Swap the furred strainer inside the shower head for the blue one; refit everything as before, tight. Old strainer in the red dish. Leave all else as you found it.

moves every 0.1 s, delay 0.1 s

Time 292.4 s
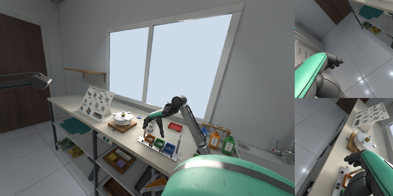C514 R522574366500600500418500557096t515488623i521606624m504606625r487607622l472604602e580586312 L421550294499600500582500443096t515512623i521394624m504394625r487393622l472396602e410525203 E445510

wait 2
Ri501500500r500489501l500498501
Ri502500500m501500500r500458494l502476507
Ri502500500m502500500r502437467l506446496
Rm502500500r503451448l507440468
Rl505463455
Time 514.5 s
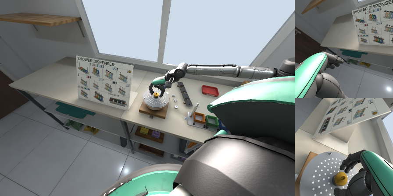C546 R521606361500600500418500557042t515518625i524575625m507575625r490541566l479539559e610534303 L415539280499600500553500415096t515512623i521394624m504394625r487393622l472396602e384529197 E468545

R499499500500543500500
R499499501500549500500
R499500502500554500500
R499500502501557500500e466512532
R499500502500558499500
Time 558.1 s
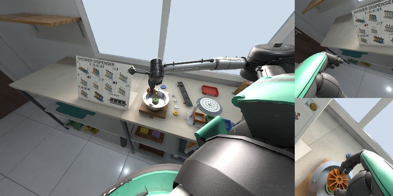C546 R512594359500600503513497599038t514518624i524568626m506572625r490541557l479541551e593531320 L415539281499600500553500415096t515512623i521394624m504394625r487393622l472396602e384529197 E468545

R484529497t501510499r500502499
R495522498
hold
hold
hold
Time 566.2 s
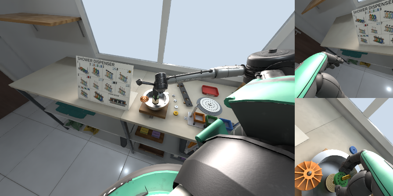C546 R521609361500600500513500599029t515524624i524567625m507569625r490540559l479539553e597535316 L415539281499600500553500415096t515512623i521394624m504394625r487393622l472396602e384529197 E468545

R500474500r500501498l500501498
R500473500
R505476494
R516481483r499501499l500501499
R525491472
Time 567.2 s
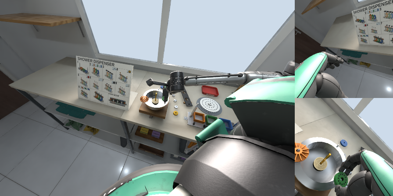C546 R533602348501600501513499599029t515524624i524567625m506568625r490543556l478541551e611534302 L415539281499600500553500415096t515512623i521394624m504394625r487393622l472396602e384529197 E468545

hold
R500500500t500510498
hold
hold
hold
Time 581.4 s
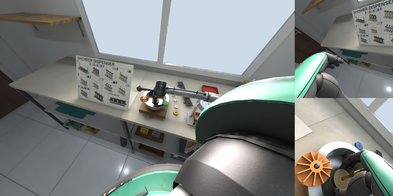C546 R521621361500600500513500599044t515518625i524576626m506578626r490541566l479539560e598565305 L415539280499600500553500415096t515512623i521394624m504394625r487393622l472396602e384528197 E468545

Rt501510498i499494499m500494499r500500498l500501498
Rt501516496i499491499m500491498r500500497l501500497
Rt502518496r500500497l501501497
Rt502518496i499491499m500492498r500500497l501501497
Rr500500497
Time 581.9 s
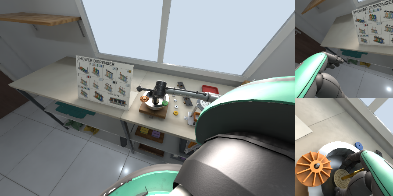C546 R521621361500600500513500599040t515520624i524574625m506577625r490541563l479539557e598565305 L415539280499600500553500415096t515512623i521394624m504394625r487393622l472396602e384528197 E468545

Rr500500497l500500498
Ri499491498r500500497l500500498
hold
Rt501518496r500501497l500501498
hold
hold
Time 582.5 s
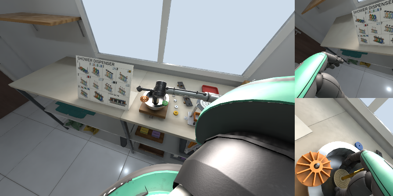C546 R521621361500600500513500599040t515520624i524574625m507577625r490541558l478541553e598565305 L415539280499600500553500415096t515512623i521394624m504394625r487393622l472396602e384528197 E468545

Rr500501499l500501499
R500500500e498511493
Re496521487
Rr499501499l500500499e494527483
R499500500e492527483
Re493520486
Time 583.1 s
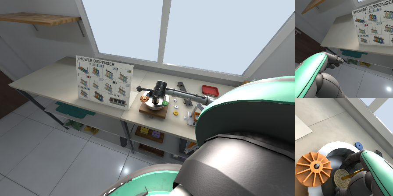C546 R521621361500600500514500599040t514520624i524574625m506577625r490542556l478542551e597571301 L415539280499600500553500415096t515512623i521394624m504394625r487393622l472396602e384528197 E468545

R500500500
hold
hold
hold
R500488500
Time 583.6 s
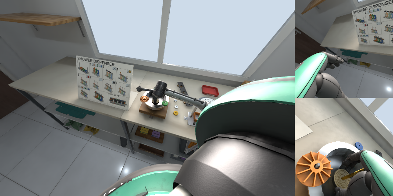C546 R521621361500600500514500599040t514521624i524574625m506577625r490543556l478542551e595577297 L415539280499600500553500415096t515512623i521394624m504394625r487393622l472396602e384528197 E468545

R500477500
R500469501
R500469500
R500469500
R500470500
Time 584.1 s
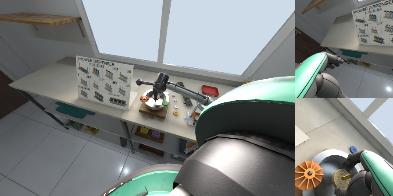C546 R521609361500600500514500599040t514520624i524574625m506577625r490543556l478542551e595574300 L415539280499600500553500415096t515512623i521394624m504394625r487393622l472396602e384528197 E468545

R500470501
R503471501500501500500
R518476507500505500500t503517496
R536483512500509500500
R549494517500512500500
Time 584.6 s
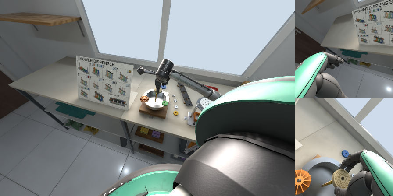C546 R526596363500600500518500598040t515520624i524574625m506577625r490543556l478542551e596571302 L415539280499600500553500415096t515512623i521394624m504394625r487393622l472396602e385528197 E468545

R554503518500513500500
R555509518500513500500
R554510518500512499500
R553511518500512499500
R554511518500513499500
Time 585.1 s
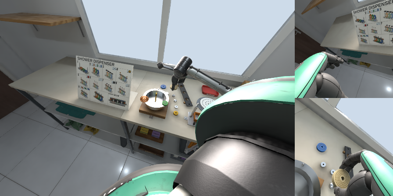C546 R552598372500600500538500592040t515520624i524574625m506577625r490543556l478542551e606566294 L415539280499600500553500415096t515512623i521394624m504394625r487393622l472396602e384529197 E468545

R554512518500513500500
R554511518500513499500
R554511518500513499500t501517497e503501494
R554511518501513499500e503499497
R554511519501512500500e502499499
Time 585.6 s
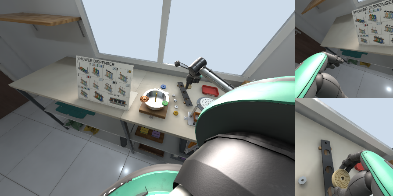C546 R580604381500600499558501581040t515520624i524574625m506577625r490543556l478542551e608568287 L415539280499600500553500415096t515512623i521394624m504394625r487393622l472396602e384528197 E468545

R554511519500512500500e500498502
R553511518500513499500e499496506
R553511518501513499500
R554511518501513499500
R554510519501512499500
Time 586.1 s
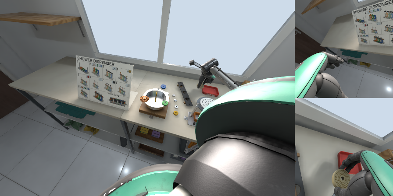C546 R607610390499600500574501567040t515520624i524574625m506577625r490543556l478542551e609567289 L415539280499600500553500415096t515512623i521394624m504394625r487393622l472396602e384528197 E468545

R554510519500512499500
R553511519500513499500
R549514517501513499500
R542517514501512499500
R525513508501508499500
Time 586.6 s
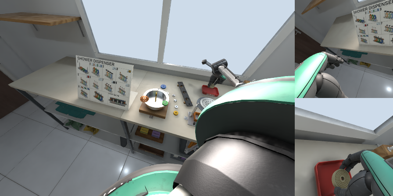C546 R633617398499600499587501549040t515520624i524574625m506577625r490543556l478542551e604563299 L415539280499600500553500415096t515512623i521394624m504394625r487393622l472396602e384528197 E468545

R509505504
hold
Rt500512498i499493499m500494499
hold
hold
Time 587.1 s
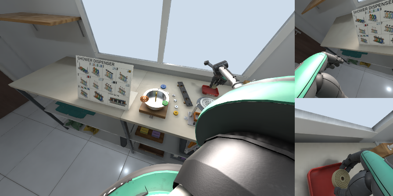C546 R637619400500600500589500545040t515520624i524574625m506577625r490543556l478542551e600562304 L415539280499600500553500415096t515512623i521394624m504394625r487393622l472396602e384528197 E468545

hold
R499499501
hold
hold
hold
R499511499
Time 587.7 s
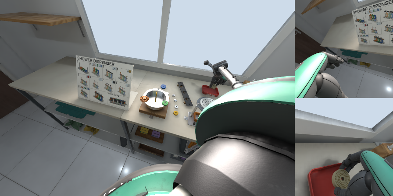C546 R637619400500600500589500545041t514520624i524574625m507577625r490543556l478542551e600562305 L415539280499600500553500415096t515512623i521394624m504394625r487393622l472396602e384528197 E468545

R498522499
R499528500
R499524501
R500519500
R500514499
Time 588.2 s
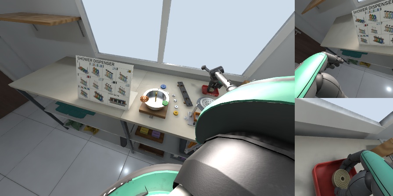C546 R637629400500600500589500545041t514520624i524574625m507577625r490543556l478542551e596565306 L415539280499600500553500415096t515512623i521394624m504394625r487393622l472396602e384528197 E468545

hold
R500502500
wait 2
R500500500t501510498i499495499m500495499
R500499499t500503500i500498500m500498500
Rt500499500i500501500m500501500
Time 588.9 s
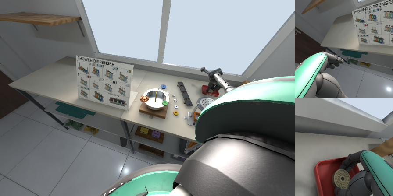C546 R637632400500600500589500545041t514520624i524574625m506577625r490543556l478542551e595566307 L415539280499600500553500415096t515512623i521394624m504394625r487393622l472396602e384528197 E468545

R500497500t500499500i500501500m500501500
R500490500t500498500i500502500m500502500
R500481500t500498500i500503500m500502500
R500477500t500496500i500504500m500504500
R496477501500498500500m500502500r500499502l500499501e511491495
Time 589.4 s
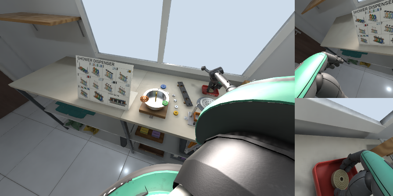C546 R637628400500600500589500545046t514517625i524576625m507579626r490543556l478542551e597565305 L415539280499600500553500415096t515512623i521394624m504394625r487393622l472396602e384528197 E468545

R479485503499492500500t501498500m500499500r500498506l501498506
R460493505499485500500t501499500m500499500r500499505l500499504
R448499507500480500500m500499500l501499503
R446499507500479500500r500500502l501499503
R445499507500479501500
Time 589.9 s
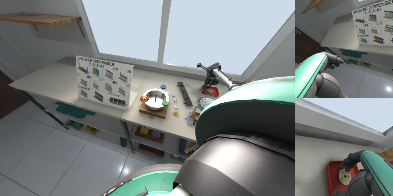C546 R624622402501600500580499560051t515514625i524579625m507580626r490541561l478540555e601565301 L415539280499600500553500415096t515512623i521394624m504394625r487393622l472396602e384528197 E468545

R446499507500479501500r500500502
R447498508500479501500r500500502l500500502
R447498508500480501500r500500502
R446498507500480500500
R446498507500479500500r500499501
